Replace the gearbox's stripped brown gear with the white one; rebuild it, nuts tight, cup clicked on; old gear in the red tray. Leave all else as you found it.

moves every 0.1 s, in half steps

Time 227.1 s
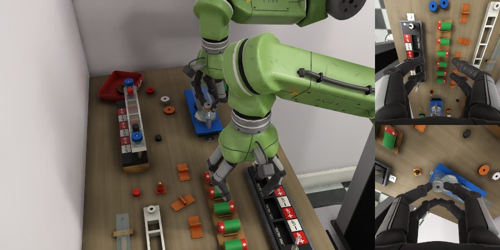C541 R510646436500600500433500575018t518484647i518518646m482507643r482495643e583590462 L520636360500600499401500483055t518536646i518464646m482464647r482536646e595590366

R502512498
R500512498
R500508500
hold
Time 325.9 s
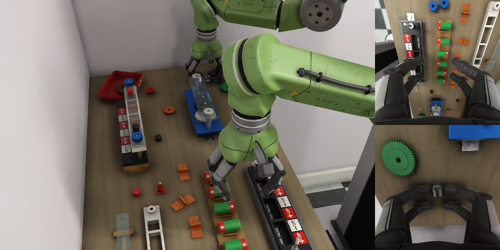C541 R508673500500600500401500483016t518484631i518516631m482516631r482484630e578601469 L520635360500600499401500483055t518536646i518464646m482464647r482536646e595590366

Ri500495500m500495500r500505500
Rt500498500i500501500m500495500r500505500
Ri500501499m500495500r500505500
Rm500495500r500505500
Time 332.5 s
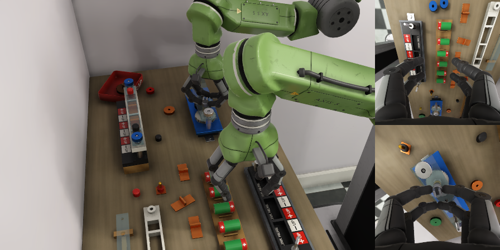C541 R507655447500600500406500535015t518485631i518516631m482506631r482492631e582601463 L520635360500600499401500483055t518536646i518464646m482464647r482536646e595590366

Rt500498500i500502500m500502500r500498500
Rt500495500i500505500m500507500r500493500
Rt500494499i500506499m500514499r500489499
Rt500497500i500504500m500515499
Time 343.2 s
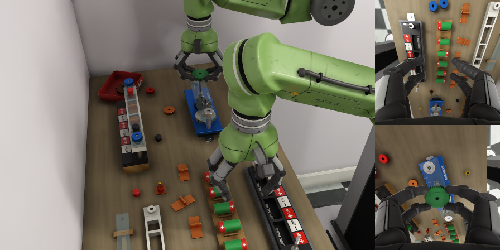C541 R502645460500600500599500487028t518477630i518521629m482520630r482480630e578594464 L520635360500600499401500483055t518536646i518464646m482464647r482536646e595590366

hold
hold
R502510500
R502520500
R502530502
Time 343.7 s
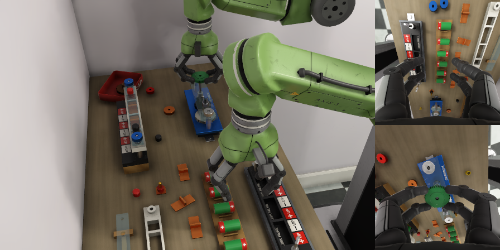C541 R502647460500600500599500487028t518477630i518521629m482520630r482480630e578595464 L520636360500600499401500483055t518536646i518464646m482464647r482536646e595590366

R502532502
R502534502
R502532502
R502522502
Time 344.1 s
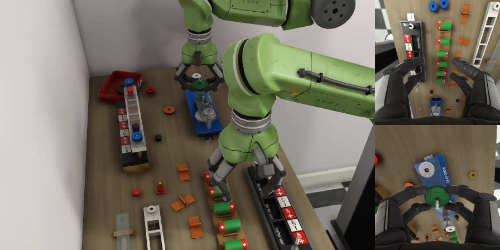C541 R502654460500600500599500487028t518477630i518521629m482520629r482480629e579596464 L520636359500600499401500483055t518536646i518464646m482464647r482536646e595590366

R502512502
R502506502
hold
hold
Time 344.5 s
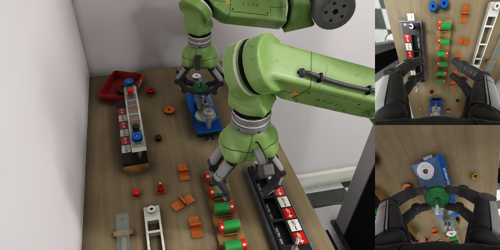C541 R502656460500600500599500487027t518477630i518521629m482520629r482480629e579596464 L520636359500600499401500483055t518536646i518464646m482464647r482536646e595590366

hold
Rt500502499i500496499m500496499r500504499
Rt500499500i500499500m500499500r500501500
Ri500501500m500501500r500499500
Rt500499500i500501500m500501500r500499500
Rt500498500i500502500m500502500r500498500
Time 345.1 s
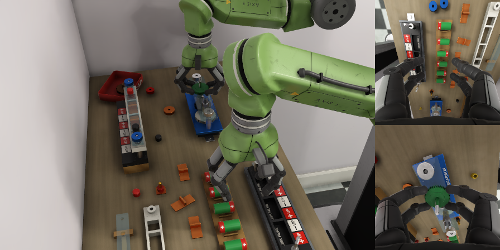C541 R502656460500600500599500487031t518476630i518522630m482521630r482478630e579596464 L520636360500600499401500483055t518536646i518464646m482464647r482536646e595590366

Rt500497500i500503500m500503500r500498500
Rt500494500i500507500m500508500r500493500
Rt500496500i500505500m500508500r500492500
Rm500508500r500494500
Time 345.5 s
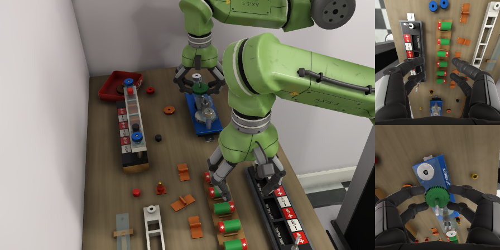C541 R502656460500600500599500487041t518471630i518528630m482527630r482473630e579596464 L520635360500600499401500483055t518536646i518464646m482464647r482536646e595590366

Rt500500501m500506500r500498500
R502486498i500501501
R502464498m500502501
R494440499500508502500m500498500
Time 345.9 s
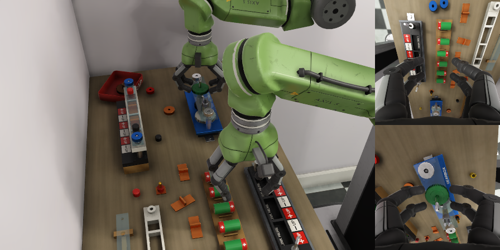C541 R502653460500600500599500487043t518470631i518529631m482533630r482470630e579596464 L520636360500600499401500483055t518536646i518464646m482464647r482536646e595590366

R484426498500522500500m500497500
R463430496500538500500m500497500
R439450492500552500500
R421486490500558498500
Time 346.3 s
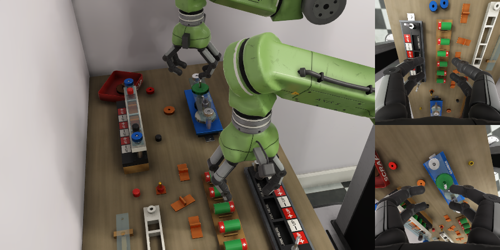C541 R495640459499600500593501464043t518471631i518529631m482530630r482470630e570593463 L520635360500600499401500483055t518536646i518464646m482464647r482536646e595590366

R412528488500560498500
R421566490500562500500m500499500
R439596494500562502500
R462604500500556502500
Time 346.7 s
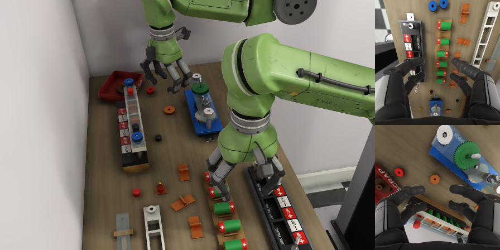C541 R478651457501600500569499428043t518471631i518529631m482529630r482470630e555592462 L519636360500600499401500483055t518536646i518464646m482464647r482536646e595590366

R482596504500548504500
R494574503500534504500
R502550502
R502526500
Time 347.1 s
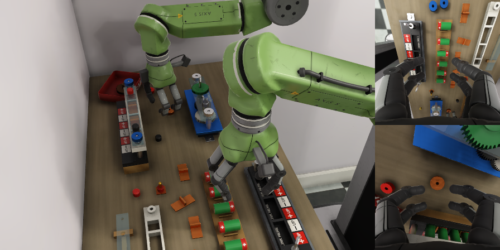C541 R476667457501600501550500413043t518471631i518529631m482529630r482470630e551592462 L520635360500600499401500483055t518536646i518464646m482464647r482536646e595590366

R502510500498500502500
hold
hold
hold
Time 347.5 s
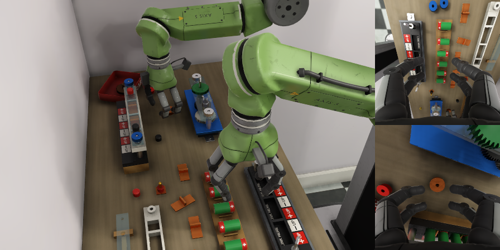C541 R476668457500600500549500413043t518471631i518529631m482529630r482470630e552593462 L520636360500600499401500483055t518536646i518464646m482464647r482536646e595590366

hold
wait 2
R502506500
R502516500
R502524500
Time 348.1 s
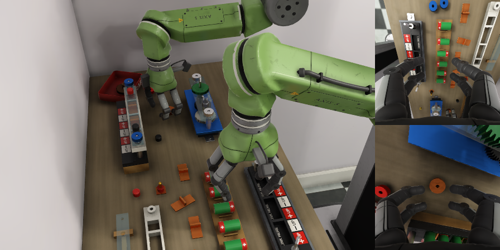C541 R475670457500600500550500413043t518471631i518529631m482529630r482470630e551593462 L520635360500600499401500483055t518536646i518464646m482464647r482536646e595590366

R502526500
R502516500
R502504500
hold
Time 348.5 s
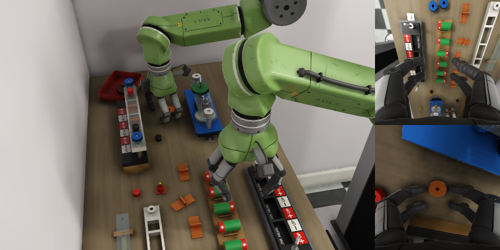C541 R475673457500600500550500413042t518471631i518529631m482529630r482470630e550592462 L520635360500600499401500483055t518536646i518464646m482464647r482536646e595590366

hold
R502500500t500503500i500497500m500498500r500502500
Rt500509500i500492500m500492500r500508500
Rt500512500i500488500m500488500r500512500
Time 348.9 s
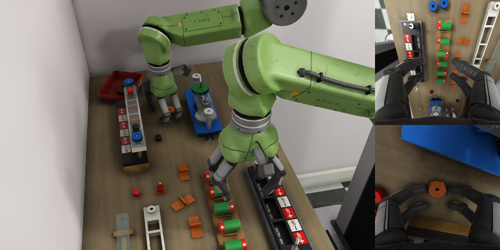C541 R476674457500600500550500413033t518476631i518525631m482525630r482474630e550592462 L520635360500600499401500483055t518536646i518464646m482464647r482536646e595590366

Rt500510500i500488500m500488500r500512500
Rt500504500i500498500m500495500r500507500
Rt500493499i500501499m500495500r500505500
Rt500497498i500495498m500498499r500502499
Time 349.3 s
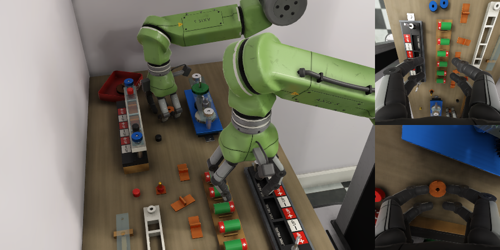C541 R476674457500600500550500413029t518477631i518522631m482516630r482484630e550592462 L520636360500600499401500483055t518536646i518464646m482464647r482536646e595590366

Rt500502497i500489495m500492496r500507496
Rt500511496i500482493m500486493r500513493
Rt500512496i500483492m500486493r500514493
R502496500t500512496i500483493
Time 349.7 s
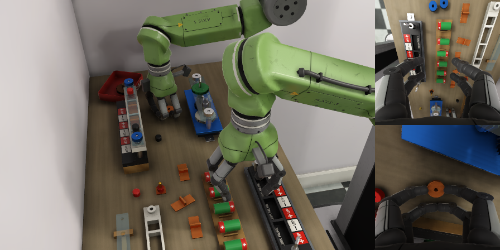C541 R476674457500600500550500413024t518478630i518518630m482506626r482493625e551592462 L520635360500600499401500483055t518536646i518464646m482464647r482536646e595590366

R502488500t500512495i500482492m500493497r500507498
R502476500500496500500i500482491
R508448497500480500500t500512494r500507497
R514420495500458500500
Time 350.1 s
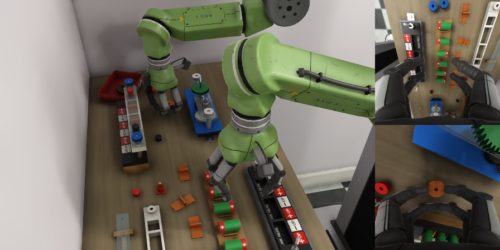C541 R476667457500600500557500418024t518478631i518518631m482506627r482494627e552593462 L520636360500600499401500483055t518536646i518464646m482464647r482536646e595590366

R531398493500438500500
R548388493502424500500
R566388494502418500500
R578396494500416498500t500510495i500483491m500494497r500505497
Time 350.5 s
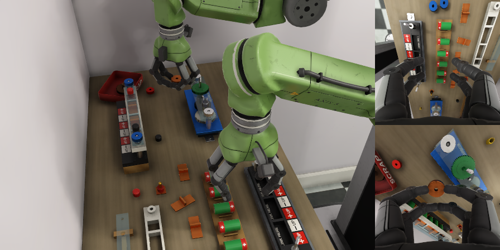C541 R487645456499600500591501458024t518478631i518518631m482506627r482494627e562594462 L520636360500600499401500483055t518536646i518464646m482464647r482536646e595590366

R584418496500416498500
R582444498500418498500
R566482500502428498500
R546512501502442498500
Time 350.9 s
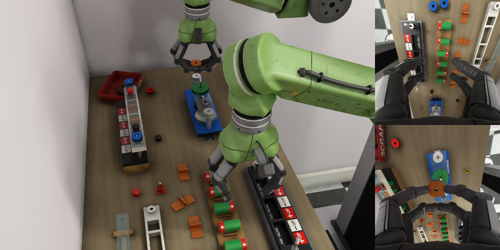C541 R501636455499600500599501510024t518478631i518518631m482506627r482494627e575592463 L520635360500600499401500483055t518536646i518464646m482464647r482536646e595590366

R524534502500466498500
R508538499500486498500
R502526500500498498500
R502510500
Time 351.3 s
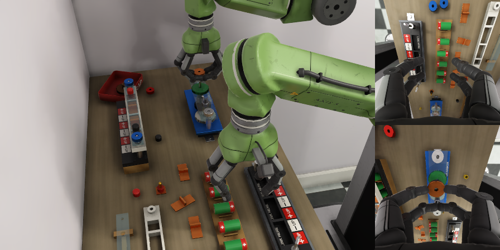C541 R503642456500600500598500520024t518478631i518518631m482506627r482494627e578594463 L519636360500600499401500483055t518536646i518464646m482464647r482536646e595590366

hold
hold
hold
hold
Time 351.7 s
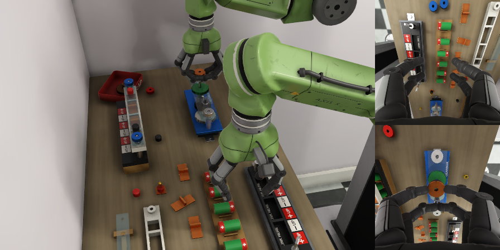C541 R503642456500600500598500520024t518478631i518518631m482506627r482494627e578594463 L520635360500600499401500483055t518536646i518464646m482464647r482536646e595590366

hold
R502502502
R504506502
R504510502
R504512502
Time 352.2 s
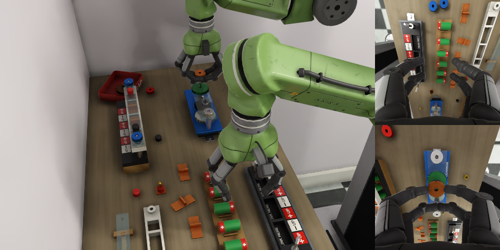C541 R503644456500600500598500520024t518478631i518518631m482506627r482494627e579594463 L520636360500600499401500483055t518536646i518464646m482464647r482536646e595590366

R502508500
R502502500
hold
hold
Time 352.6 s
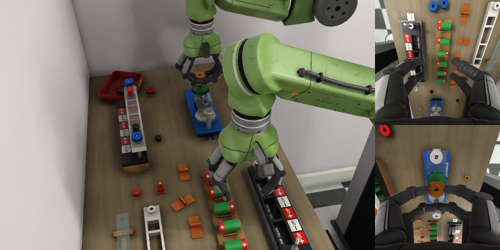C541 R503645456500600500598500520024t518478631i518518631m482506627r482494627e579594463 L520636360500600499401500483055t518536646i518464646m482464647r482536646e595590366

R502510500i500484492m500495498r500504498
R502524500
R502534500
R502534500
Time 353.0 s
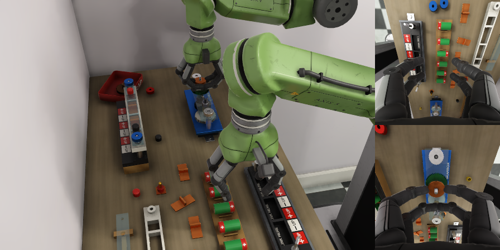C541 R503650456500600500598500520024t518478631i518518631m482506627r482493627e579595463 L520635360500600499401500483055t518536646i518464646m482464647r482536646e595590366

R502524500t500509496m500496497
R502514502i499485492
Ri499485492
hold
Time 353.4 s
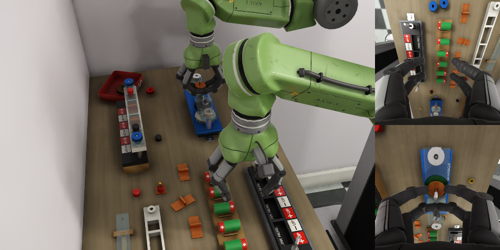C541 R503653456500600500598500520024t518478631i518518631m482506627r482493627e580596463 L520635360500600499401500483055t518536646i518464646m482464647r482536646e595590366

hold
Rt500505498i500492497m500498499r500502499
Rt500501500i500499500m500499500r500501500
Rt500499500i500501500m500501500r500499500
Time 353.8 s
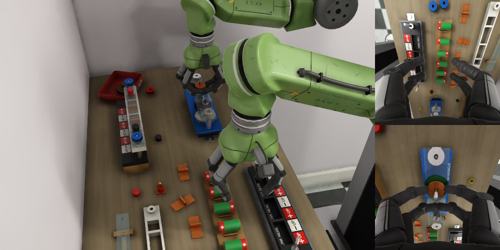C541 R503653456500600500598500520026t518477631i518519632m482506628r482493627e580596463 L520636360500600499401500483055t518536646i518464646m482464647r482536646e595590366

R502500500t500498500i500501500m500502500r500498500
Ri500502500m500503500r500497500
Rt500497499i500502499m500503500r500497500
Rt500493499i500508499m500514502r500486502
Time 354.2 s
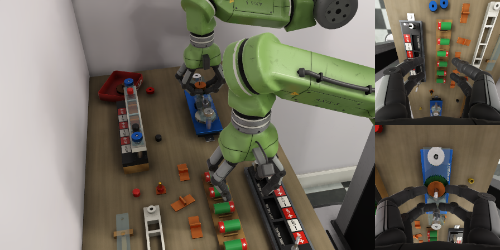C541 R503653456500600500598500520031t518474631i518521631m482510628r482490627e580596463 L520635360500600499401500483055t518536646i518464646m482464647r482536646e595590366

Ri500508499m500517502r500484502
Rt501498500i500505500m500515502r500485502
Rt501502500m500509501
R502486500m500504501r500496501
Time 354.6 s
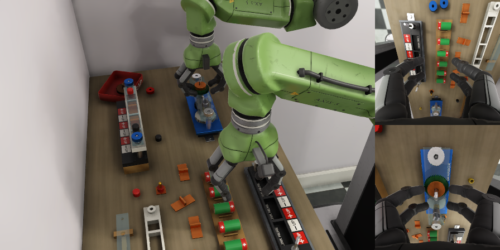C541 R503653456500600500598500520040t519471630i518528631m482526630r482474630e580596463 L520635360500600499401500483055t518536646i518464646m482464647r482536646e595590366

R502466500
R504442500500514500500
R508422501500538500500m500501500
R518422502500566500500
